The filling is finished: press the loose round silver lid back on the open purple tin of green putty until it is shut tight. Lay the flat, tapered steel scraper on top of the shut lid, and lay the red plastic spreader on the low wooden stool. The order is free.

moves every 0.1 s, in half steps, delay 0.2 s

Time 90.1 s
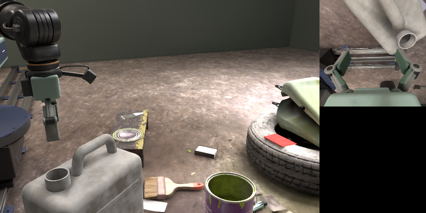C521 R440575399500600500533500405096e422516416

hold
R503500512
R504502531
R508504559
R510506586
R516508610500502500500
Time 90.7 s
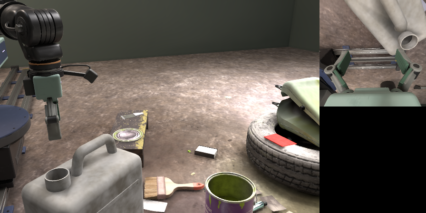C521 R441575402500600500533500405096e422516417

R517510624500502500460
R518514633499504498460
R518518637499504498460
R518522637499504498500
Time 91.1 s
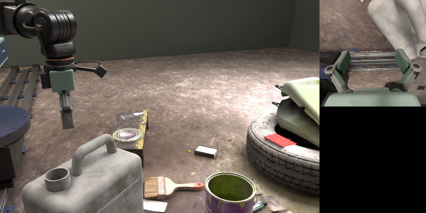C521 R443576420500600499532500405096e423517431

R518524637500504500460
R519528635500504500465
R519534635498504501500
R518538633497504499500
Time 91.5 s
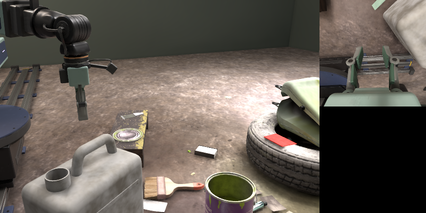C521 R446580442500600498530498404041e423519451

R518542633499504498500
R518544633499506498500
R520548632
R517550631500506500500
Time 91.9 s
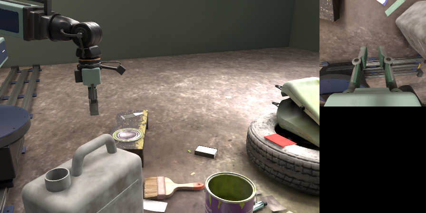C521 R449586465500600497527497404025e425524470

R518552628
R518554626499506498500
R518556626
R518558626499504498500
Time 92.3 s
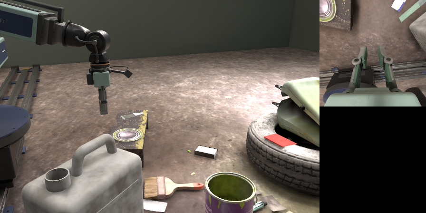C521 R452594486500600496524496403026e428530488

R518558626500504500500
R518560626500504500500
R518560626500506500500
R518560626
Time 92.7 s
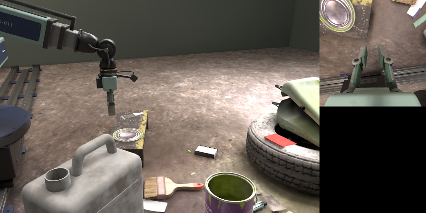C521 R455604507501600494522494403026e431538505

R518558626500504500500
R518560626500504500500
R518560626500504500500
R517564618
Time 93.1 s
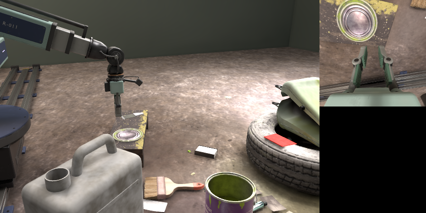C521 R458614528501600493519493402026e435547523

R514564606
R511562582
R508558553
R504544526
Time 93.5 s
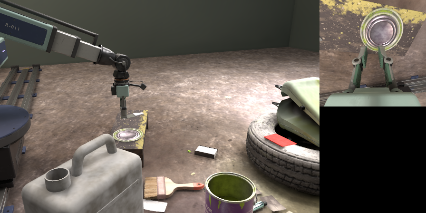C521 R461624548501600493518493402025e439556541

hold
hold
hold
hold
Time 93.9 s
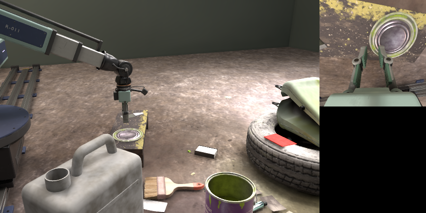C521 R461631553501600493517493402025e441564547

R504514500
R506530500
R508546499
R506552498499498498500
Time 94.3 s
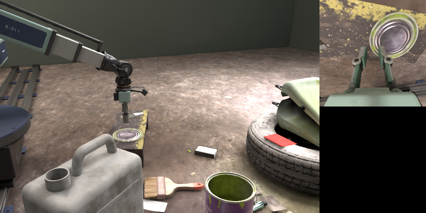C521 R462632553501600493518493402025e441564546

R504548499
R502538499
R500522500500500500500
hold
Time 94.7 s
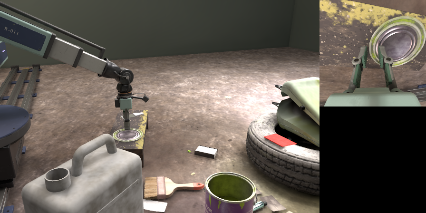C521 R463640552502600493518493402026e442571547

hold
hold
R500504500500500500490
hold
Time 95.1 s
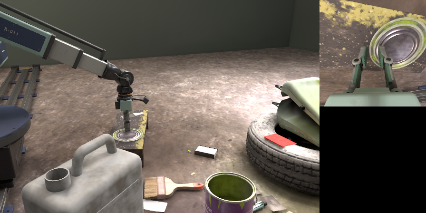C521 R463642552502600493518493402025e442573547

hold
hold
R498504501
R499504498501500502497
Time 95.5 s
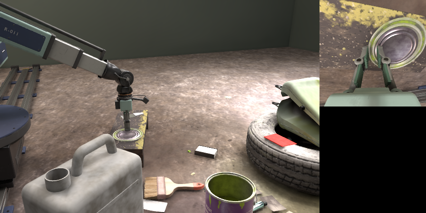C521 R463642552502600493518493402016e442573547

hold
R499504498
hold
hold
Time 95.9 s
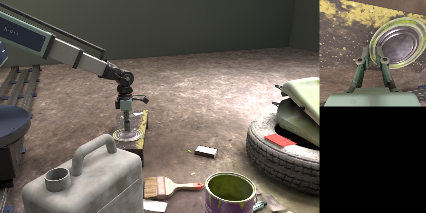C521 R463642553501600493518493402014e442573547

hold
hold
R500500500
hold
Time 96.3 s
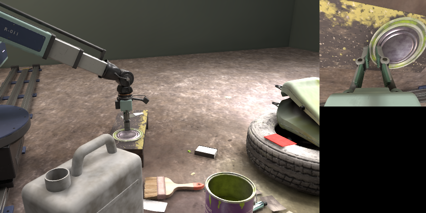C521 R463642553501600493518493402014e442573547

hold
hold
hold
R499502498500500500511
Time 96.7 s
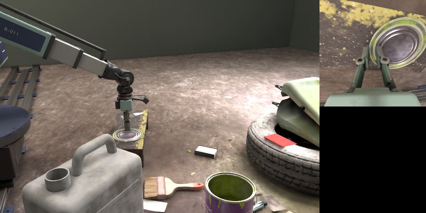C521 R463642553501600493518493402014e442573547

R499504498
hold
R499504498500500500495
R499504498500500500485
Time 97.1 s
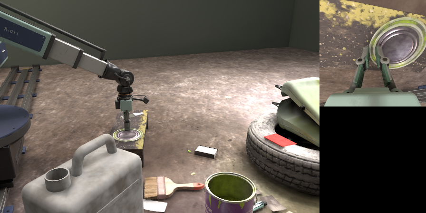C521 R463642552501600493518493402018e442573547

hold
hold
hold
hold
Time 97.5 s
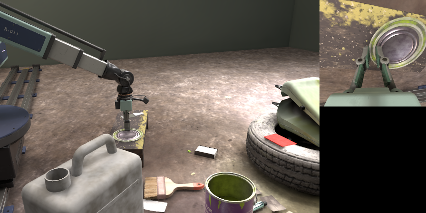C521 R463642552501600493518493402013e442573547

R498504501500500500496
R498504501500500500504
hold
hold
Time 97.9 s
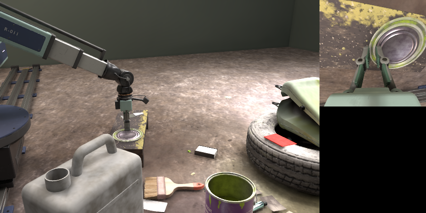C521 R463642552501600493518493402013e442573547

hold
hold
R500486500
R502466495
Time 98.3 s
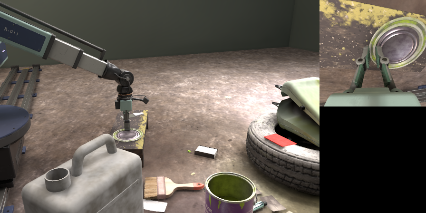C521 R463642552501600493518493402013e442573547

R516444476
R532434457
R553440432
R566452411
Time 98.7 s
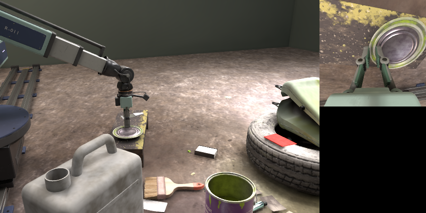C521 R464636550501600493518493402013e442569546

R576464399
R580472393
R581476390
R581480390
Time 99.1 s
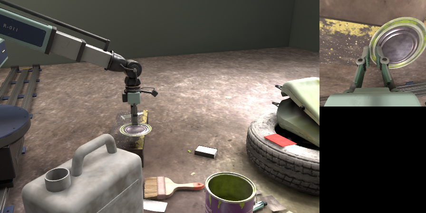C521 R475628536501600494518494402013e451562534

R581480390
R582480392
R581480390
R581478390
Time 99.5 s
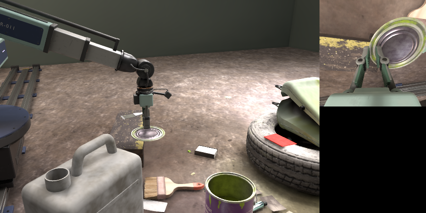C521 R488624518501600494518494402013e463559519

R580478391
R580478393
R582480392
R582478392
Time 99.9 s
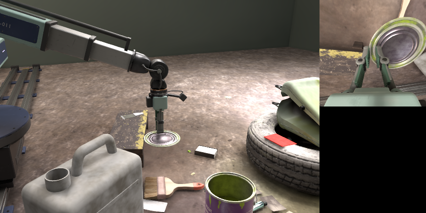C521 R502621500501600494518493402013e476556504

R581480390
R581478390
R581478390
R580480393
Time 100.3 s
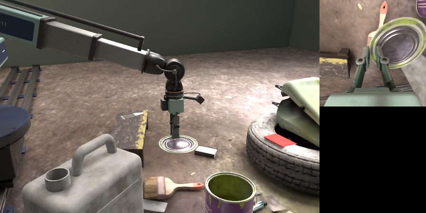C521 R516617482501600493518493402013e489554489

R580480393
R581480390
R581480390
R580480393
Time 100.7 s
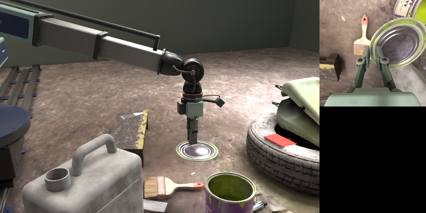C521 R529614464501600493518493402013e503551473

R576484399
R569490408
R552504430
R535514452
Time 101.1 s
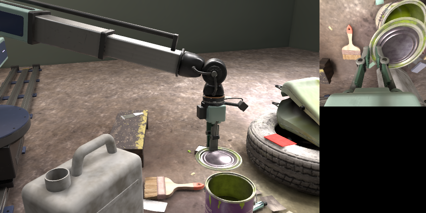C521 R542611446501600493518493402013e516549457

R519514473
hold
hold
hold
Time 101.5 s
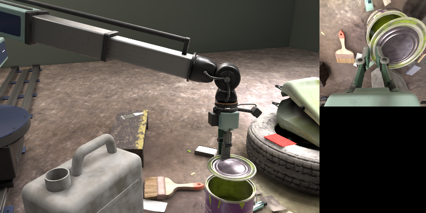C521 R548612438501600493518493402013e524550448

hold
R499514503
R500528504
R500546506
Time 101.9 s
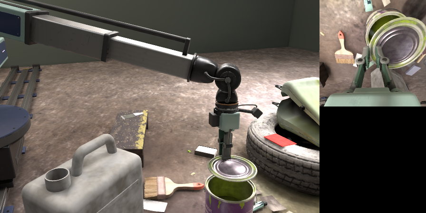C521 R548613438501600493518493402013e524550448

R502554506
R502558506
R501556504
R501546502
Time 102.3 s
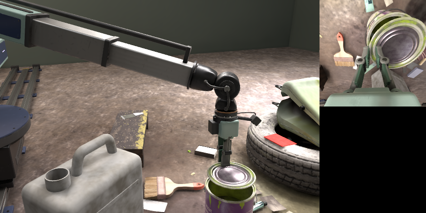C521 R548620439501600493518493402013e524556448

R500534500
hold
R500510500
hold
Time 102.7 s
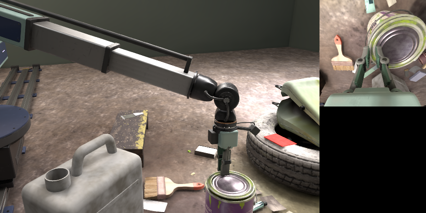C521 R549627439501600493518493402013e525563449

hold
R500502500
R498500501502500499512
hold
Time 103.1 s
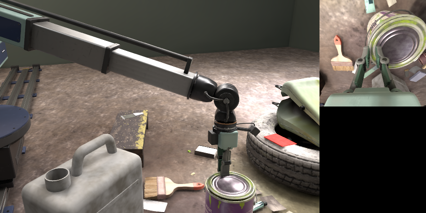C521 R549628439501600493518493402013e525564449

hold
R500500500500500500500
R500498500
R501484497
